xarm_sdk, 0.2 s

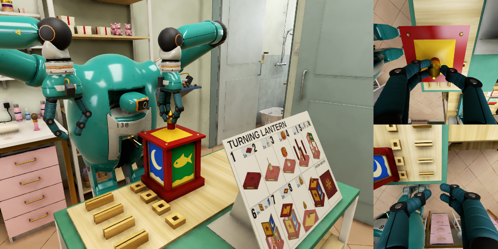R 370 -284 261, 0 0 -100, 2 -100 0, 16, tips 0 -17 145, 12 16 147, -12 16 147. L 411 7 253, -1 -1 -100, 100 -7 -1, 16, tips 0 16 144, 12 -17 145, -12 -17 146. Base. Camera 1000 -415 459, -74 61 -30, 64 77 -1
right.set_servo_cartesian([369.6, -284.4, 261.5, 179.8, -0.2, 1.3])
right.set_gripper_position(110)
right.move_thumb(0.0, -17.4, 145.4)
right.move_index(11.5, 16.4, 147.1)
right.move_middle(-11.5, 15.8, 147.0)
left.set_servo_cartesian([411.1, 6.6, 253.0, -179.6, 0.6, 86.0])
left.set_gripper_position(109)
left.move_thumb(0.0, 16.5, 144.2)
left.move_index(11.5, -16.8, 145.5)
left.move_middle(-11.5, -16.9, 145.8)
base.move(0.0, 0.0, 0.0)

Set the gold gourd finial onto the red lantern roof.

right.set_servo_cartesian([369.8, -284.4, 261.5, 179.8, -0.2, 1.3])
right.set_gripper_position(108)
right.move_thumb(0.0, -17.5, 145.4)
right.move_index(11.5, 16.5, 147.0)
left.set_servo_cartesian([410.8, 5.6, 251.0, -180.0, 0.6, 58.5])
left.set_gripper_position(12)
left.move_thumb(0.0, -2.2, 135.9)
left.move_index(11.5, -2.0, 139.8)
left.move_middle(-11.5, -1.3, 139.9)
base.move(0.0, -0.1, 0.0)
